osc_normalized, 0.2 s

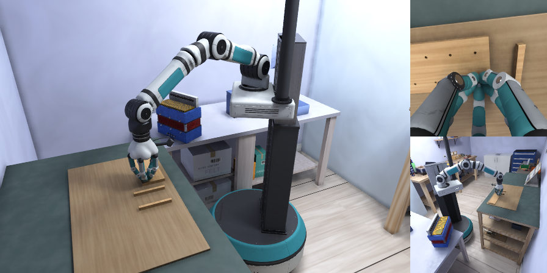R 446 588 889, 0 0 -100, 48 88 0, 8, tips 0 -11 148, 11 -4 148, 7 11 148, -7 11 150, -11 -4 148. Base. Camera 105 1497 1510, 12 -89 -44, -99 -13 -1

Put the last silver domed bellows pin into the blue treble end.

[0.000, 0.000, 0.000, 0.000, 0.000, 0.000, 0.81, 0.000, -0.029, -0.002, 0.023, -0.011, -0.002, 0.013, 0.017, -0.002, -0.018, 0.023, -0.002, -0.020, -0.004, -0.003, 0.000, 0.000, 0.000]
